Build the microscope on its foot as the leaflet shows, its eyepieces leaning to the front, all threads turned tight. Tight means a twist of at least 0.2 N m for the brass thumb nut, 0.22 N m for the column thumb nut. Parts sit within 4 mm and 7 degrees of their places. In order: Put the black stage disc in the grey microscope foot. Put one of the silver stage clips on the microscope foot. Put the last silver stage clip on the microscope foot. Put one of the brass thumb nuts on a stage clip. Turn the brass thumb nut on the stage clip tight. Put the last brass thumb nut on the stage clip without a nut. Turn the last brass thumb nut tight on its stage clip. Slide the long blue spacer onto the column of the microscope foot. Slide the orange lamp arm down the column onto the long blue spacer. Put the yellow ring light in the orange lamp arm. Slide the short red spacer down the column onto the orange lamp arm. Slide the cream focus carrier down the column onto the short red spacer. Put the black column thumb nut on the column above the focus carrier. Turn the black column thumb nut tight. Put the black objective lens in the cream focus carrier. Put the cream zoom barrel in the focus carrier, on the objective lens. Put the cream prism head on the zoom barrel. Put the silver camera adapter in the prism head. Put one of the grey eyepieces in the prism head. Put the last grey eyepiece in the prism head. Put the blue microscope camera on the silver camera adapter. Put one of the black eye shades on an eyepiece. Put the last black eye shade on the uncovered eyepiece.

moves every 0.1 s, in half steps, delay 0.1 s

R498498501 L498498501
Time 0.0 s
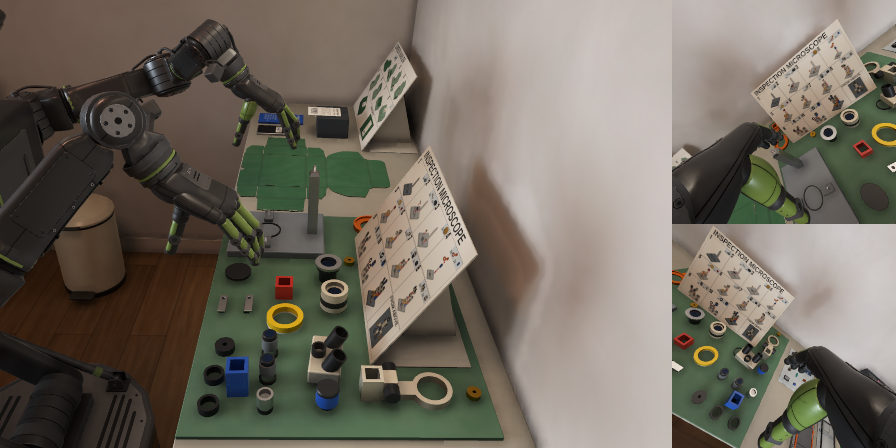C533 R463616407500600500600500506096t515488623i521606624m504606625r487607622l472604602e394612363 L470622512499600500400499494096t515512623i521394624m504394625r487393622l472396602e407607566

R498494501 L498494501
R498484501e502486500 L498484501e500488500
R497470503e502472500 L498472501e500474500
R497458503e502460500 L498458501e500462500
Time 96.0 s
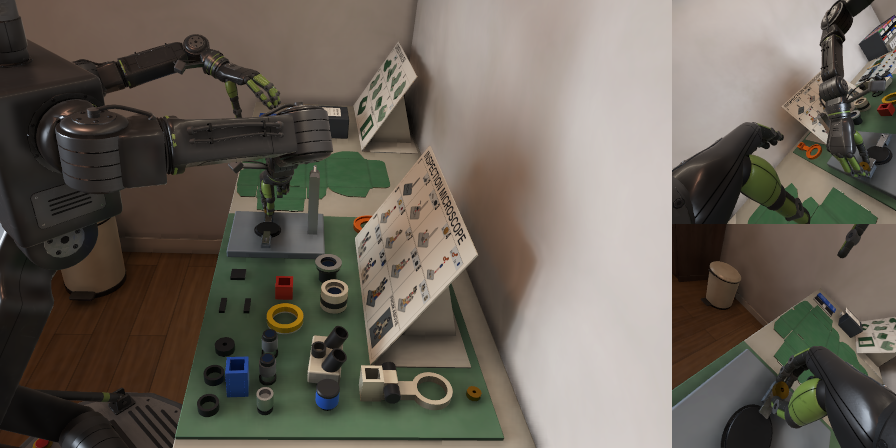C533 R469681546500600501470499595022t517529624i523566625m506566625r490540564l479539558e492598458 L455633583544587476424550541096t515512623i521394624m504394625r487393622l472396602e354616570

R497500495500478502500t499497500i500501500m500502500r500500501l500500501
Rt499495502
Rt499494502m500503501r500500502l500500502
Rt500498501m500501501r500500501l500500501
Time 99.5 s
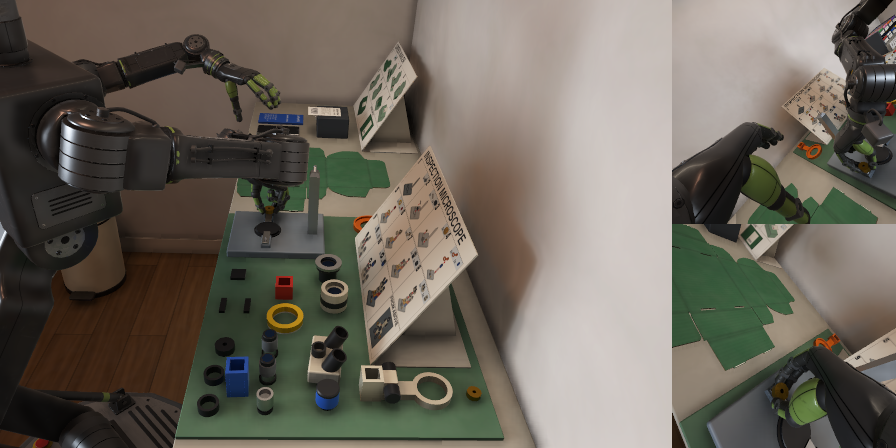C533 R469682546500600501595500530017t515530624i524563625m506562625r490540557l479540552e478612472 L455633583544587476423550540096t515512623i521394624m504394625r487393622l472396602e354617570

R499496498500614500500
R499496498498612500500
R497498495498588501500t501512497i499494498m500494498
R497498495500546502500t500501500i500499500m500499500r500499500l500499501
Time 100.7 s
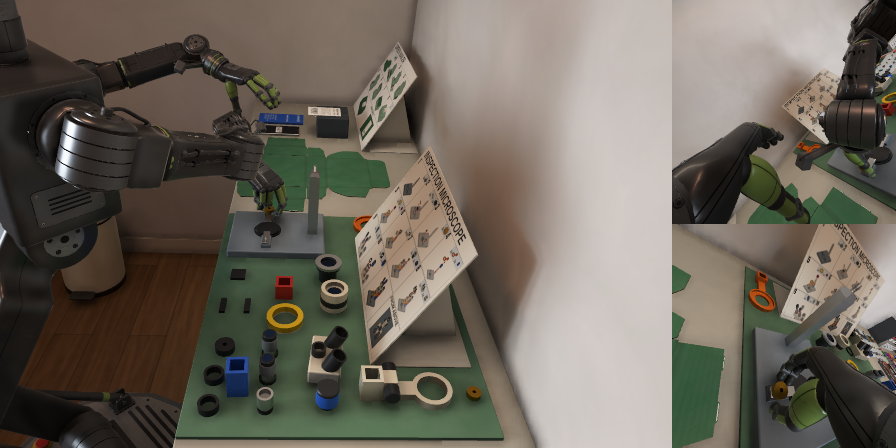C533 R468682546500600501592500460032t514523624i524570625m506570625r490540562l478538557e461617484 L455633583544587476424550540096t515512623i521394624m504394625r487393622l472396602e354617570

R503498497502404500500r500500502
R501498494500390500500r500500502l501500502
R501498496500388500500r500500502l501500502e578470440
R499498498500388500500
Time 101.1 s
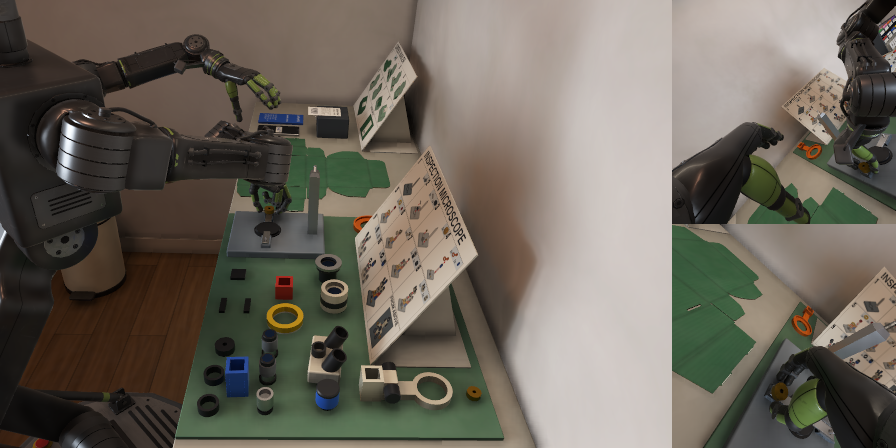C533 R469682546500600500592500539031t515524624i524570625m506570625r490540565l479538559e478612472 L456633582544587476424550541096t515512623i521394624m504394625r487393622l472396602e354617570

R499498498500388500500r500501501l500501501e564464435
R500498498500386500500
R500496498502392500500e542464450
R500498498501404502500
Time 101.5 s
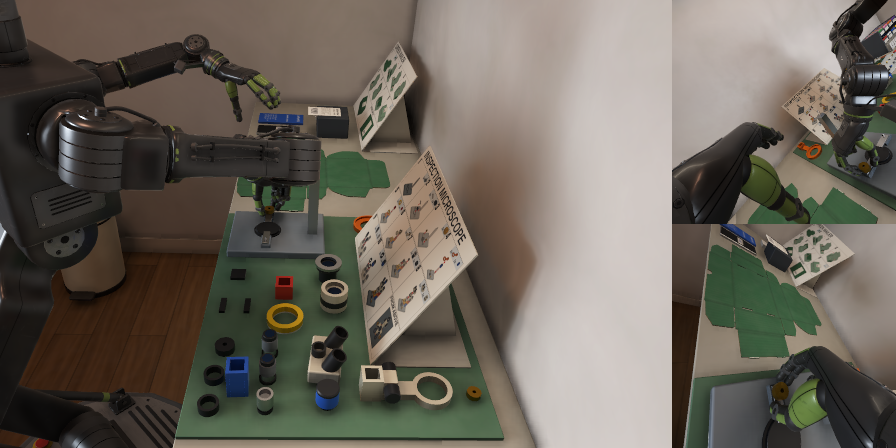C533 R469682546501600500543499590031t515524624i524570625m506570625r490540566l479539560e490604459 L456633583544587476424550541096t515512623i521394624m504394625r487393622l472396602e354617570

R500498498500414502500
R502496500500430502500t500502500i500499500m500499500e504450507
R502496500501448502500t500509498i499496499m500496499r500500499l500500498
R500496500502460500500t501516496i499492498m500492497r500500497l500500497
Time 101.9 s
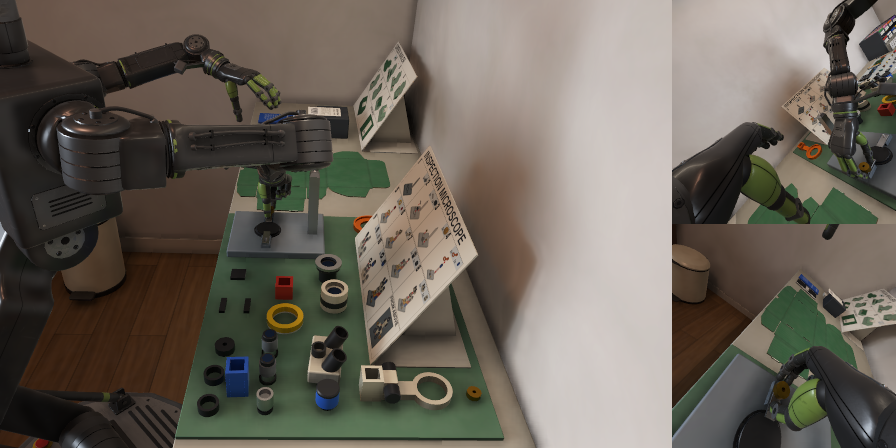C533 R469682546500600500491500600027t515527624i524568625m506569625r490541566l479539559e492595459 L456633583544587476423550540096t515512623i521394624m504394625r487393622l472396602e354617570

R500496500500464500500t502520494i499490497m500490496l501500497
R500496502500464500500t501515496m500493498r500500497l501501497e499528494
R498496501502462500500t499494502i501503501m500503502r500500502l500500502
R499496498502468500500t499500500i500502501m500502501e501562478
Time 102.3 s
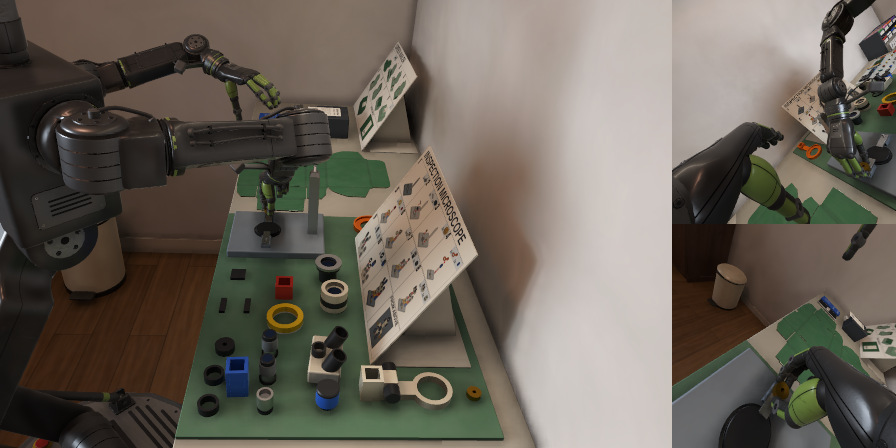C533 R469682546500600501462499593022t516529624i524566625m506565624r490540564l479539557e492598458 L456633582544587476424550541096t515512623i521394624m504394625r487393622l472396602e354617570

R497496497500482500500t500510498i499498500m500498500r500500501l500500501
Rt501519494i499492498m499492497r500500497l500500497
Ri499492498l501500497
R498498500502506500500t501519494i499491498m500491497r500500497l501501498e499494506
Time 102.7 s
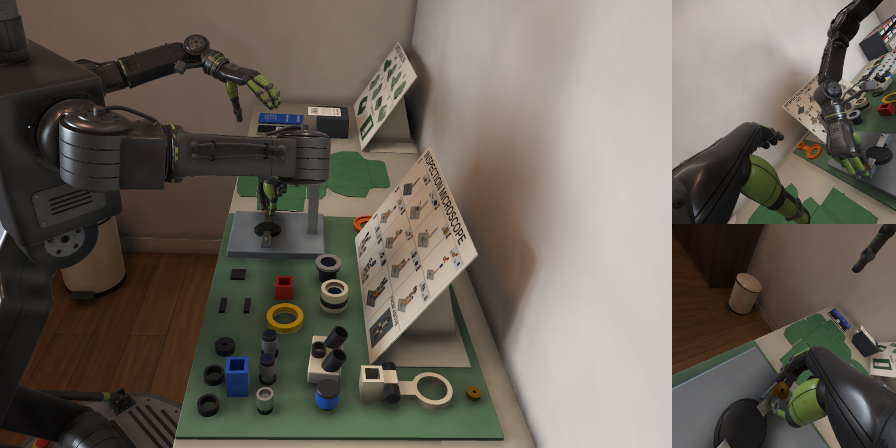C533 R469682546501600501458500591018t516531623i523564625m506564624r491540562l479539556e492603457 L456633582544587476424550541096t515512623i521394624m504394625r487393622l472396602e354617570

R498498500500522500500r500500497l501501498e499468514
R498496500500534500500l500500498
R499498498500538500500r500500497l500500498
R499498498500540500500m499492497r499501497l500500498e499488506
